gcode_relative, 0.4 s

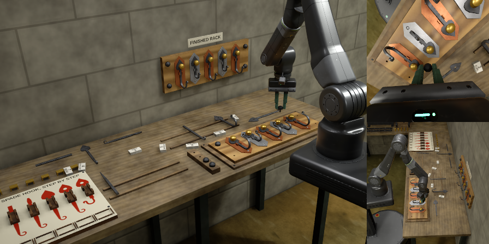R 430 -189 899, 0 1 -100, 78 63 1, 21. Base. Camera -457 1108 1572, 69 -58 -43, -66 -75 -5

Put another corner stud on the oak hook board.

G91 G1 X-15.9 Y-91.9 Z-20.9 A0.0 B0.0 C0.0 S0.0
